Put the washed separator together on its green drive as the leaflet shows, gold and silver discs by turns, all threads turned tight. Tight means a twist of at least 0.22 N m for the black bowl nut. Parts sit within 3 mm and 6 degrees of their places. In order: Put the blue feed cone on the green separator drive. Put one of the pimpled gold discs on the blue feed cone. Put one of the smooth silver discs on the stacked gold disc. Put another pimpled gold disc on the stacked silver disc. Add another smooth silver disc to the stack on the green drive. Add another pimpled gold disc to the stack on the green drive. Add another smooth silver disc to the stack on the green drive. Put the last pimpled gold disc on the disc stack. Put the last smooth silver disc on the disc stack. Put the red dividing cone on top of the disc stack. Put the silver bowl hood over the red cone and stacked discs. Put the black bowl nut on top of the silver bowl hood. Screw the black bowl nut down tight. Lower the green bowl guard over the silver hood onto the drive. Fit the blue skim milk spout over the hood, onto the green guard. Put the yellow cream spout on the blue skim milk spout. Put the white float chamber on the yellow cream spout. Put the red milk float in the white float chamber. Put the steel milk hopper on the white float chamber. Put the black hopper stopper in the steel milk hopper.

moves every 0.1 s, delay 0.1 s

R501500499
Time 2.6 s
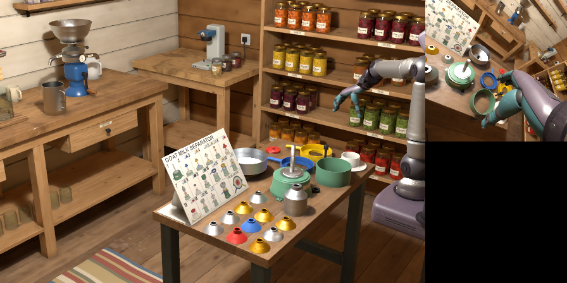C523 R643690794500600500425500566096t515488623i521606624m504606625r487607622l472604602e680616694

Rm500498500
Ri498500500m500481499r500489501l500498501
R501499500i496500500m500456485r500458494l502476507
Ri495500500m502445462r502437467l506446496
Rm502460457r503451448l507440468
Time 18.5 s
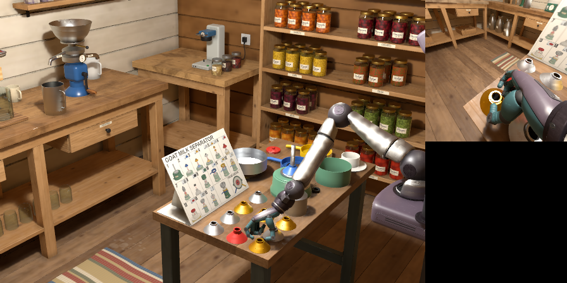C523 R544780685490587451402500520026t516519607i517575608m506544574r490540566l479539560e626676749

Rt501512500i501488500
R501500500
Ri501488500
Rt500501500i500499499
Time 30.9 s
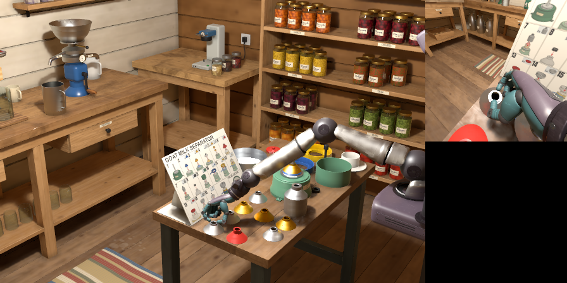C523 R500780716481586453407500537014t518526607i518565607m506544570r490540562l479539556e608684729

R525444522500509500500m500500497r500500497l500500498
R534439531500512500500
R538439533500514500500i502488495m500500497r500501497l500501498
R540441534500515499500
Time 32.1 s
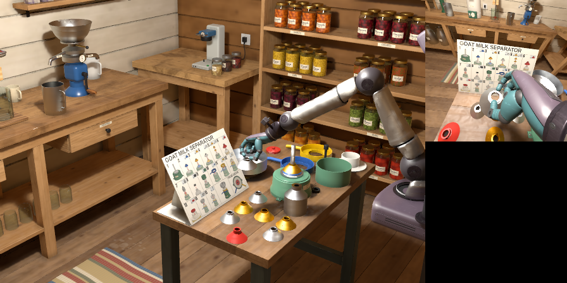C523 R536722749460587470439500579014t517526608i517565608m506545562r490542556l478542551e641630711

R558490551500518499500
R559497551500517499500
R558499552500517500500
R558500552500516500500
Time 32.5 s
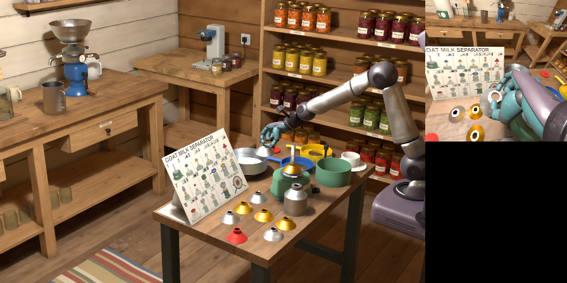C523 R556717768454587479458500591014t517526608i517565608m506545562r489543556l478542551e650624709

R558500551500515500500
R557500549500514500500
R553501545500512499500
R540504535501509499500
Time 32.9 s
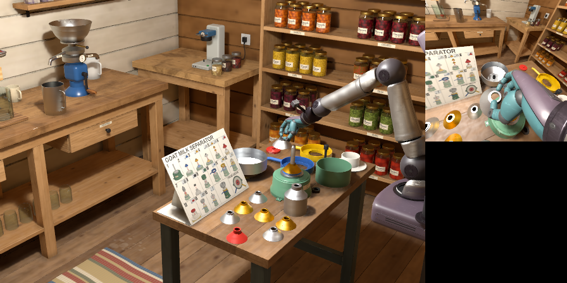C523 R577717787451586488477500597014t517526608i517565608m506545562r489543556l478542551e658623712

R526507523
R513507511500503500500
hold
hold
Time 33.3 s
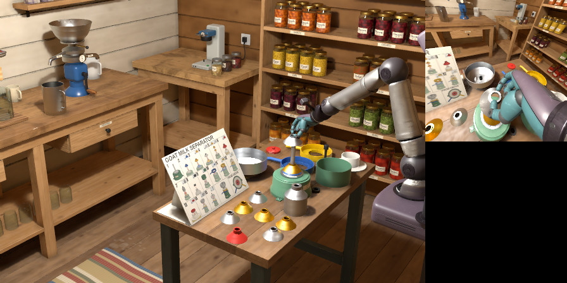C523 R588719798451587493485500599014t517526608i517565608m506545562r489543556l478542551e661623717

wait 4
R501500499
hold
hold
hold
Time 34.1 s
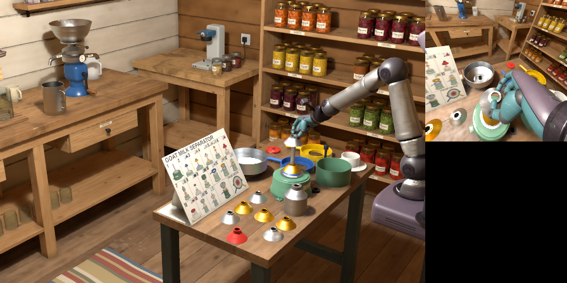C523 R588720798451587493486500599014t517526608i517565608m506545562r489543556l478542551e661623717

R502510500
R503521500
R503525500
R502520500
R502514500
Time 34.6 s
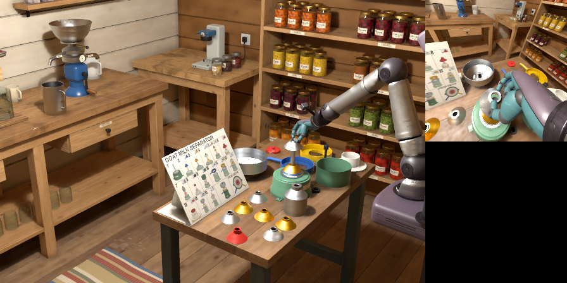C523 R589726798451587493486501599014t517526608i517565608m506545562r489543556l478542551e662625722

R502514499
R501519500
R501527499
R501537499
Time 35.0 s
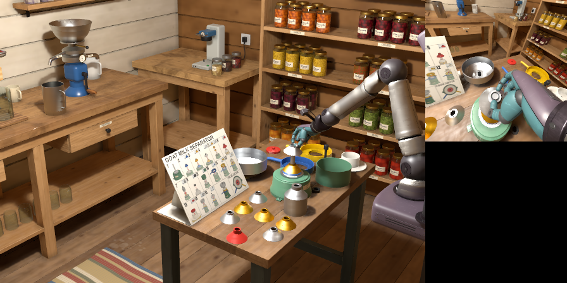C523 R589732798451587493486500599014t517526608i517565608m506545562r489543556l478542551e664627728

R501543499
R501540500
R501532499e509524533
R501518499e507516520
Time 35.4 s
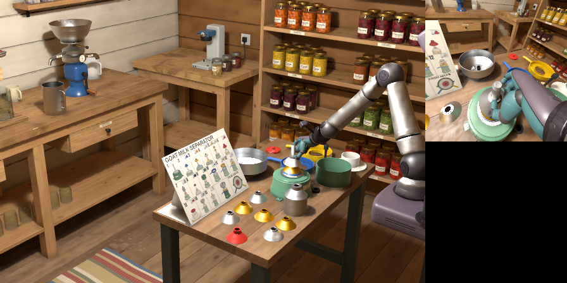C523 R589746798451587492486501599014t517526607i517565608m506545562r489543556l478542551e667635741

Re504508510
hold
hold
hold
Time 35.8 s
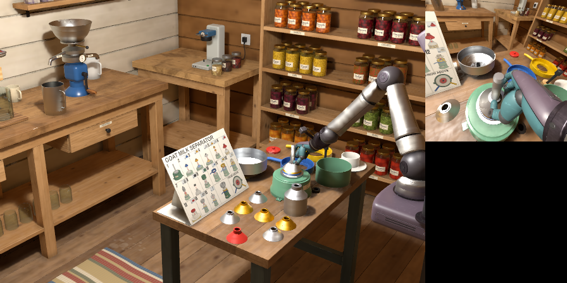C523 R589751798451587493486500599014t517526607i517565608m506545562r489543556l478542551e669639746

Rt500508497i502491496
Rt500503499i501497499
R501498500t500499500i500501500
R503497500t500496500i499503500
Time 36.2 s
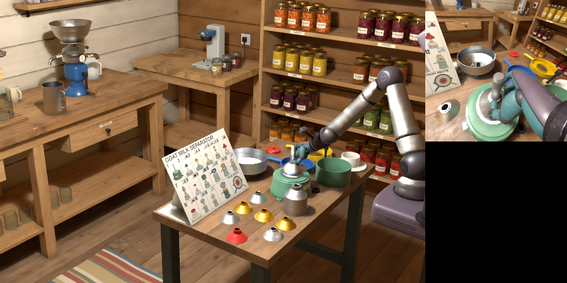C523 R589751798451587493486500599014t517526608i518565609m506545562r489543556l478542551e669639746

R514494502t500494501i499506500
R529491502t499494499i498509499m500499505r500498504l501498502
R546485499500501500500i499507499m500499506r500499503l501497503
R552482489500503500500i500503499m500501507r500498507l500499504
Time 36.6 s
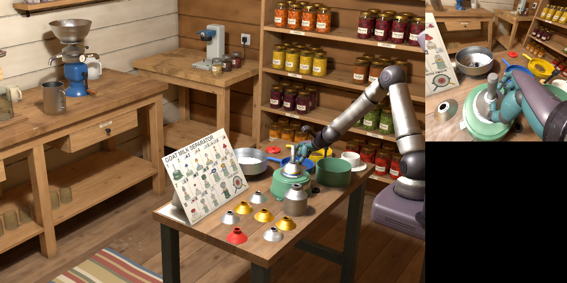C523 R593749799451587493486500599022t517520608i517571608m506544564r490543557l478541552e673638746

R531484466500504500500m500500506r500499504l500500503
R502491444500505500500m500500505r500500504l501500502
R477497431500506500500r500500502l501500502
R468501428500507500500m500500502r500500502
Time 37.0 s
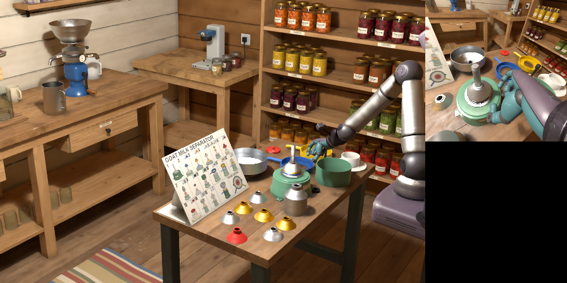C523 R605744789450587495491500600025t516519606i517574607m506544572r490541563l478539556e681630737

R465501428500508500500r500500502l500500502e459491476
R466501428500508500500e460496480
R466501428500508500500r500499501l500500502e460501484
R466503429500508500500e458506487
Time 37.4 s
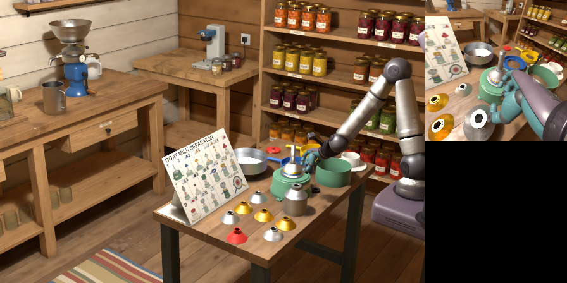C523 R592744763450586500500500600025t516519606i517574607m506544574r490541565l478539558e667627728

R466507430500508499500r500499501e453513493
R467515433500508499500
R473532442499508500500
R479549455499507500500
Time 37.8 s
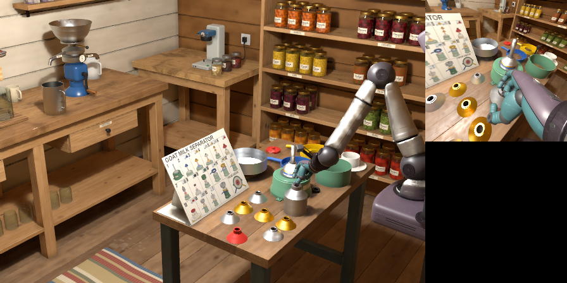C523 R580747738450587506511499599025t516519606i517574607m506544574r490540566l478539559e650631725

R488560473500506500500
R495560487500504500500
R500549496500503501500
R501535499
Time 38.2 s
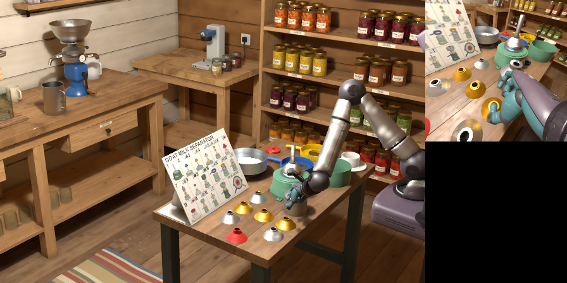C523 R574766726452587509519500598025t516519606i517574607m506544574r490540566l478539559e627648727

R502519500
hold
R501500500500500500500
R501499500
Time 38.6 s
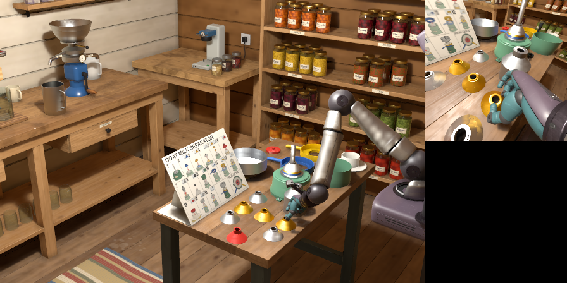C523 R574776726451586510520500598025t516519606i517574607m506544574r490540566l478539559e620656728

hold
R501500500
R501505500
R501509500
R502512500
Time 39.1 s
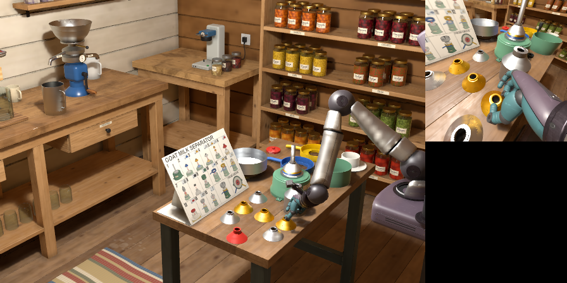C523 R574776726451587510520500598025t516519606i517574607m506544574r490540566l478539559e620657728

R502510501
R501506501
hold
R501500500
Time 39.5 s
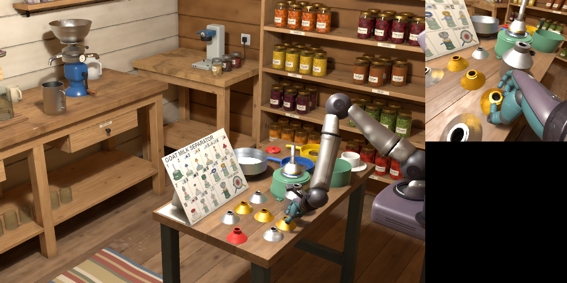C523 R574780726451587510520500598025t516519606i517574607m506544574r490540566l478539559e618660728

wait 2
Rt501512500i501488500
R501500500
Rt501509500i501489500
Rt500502500i500499500
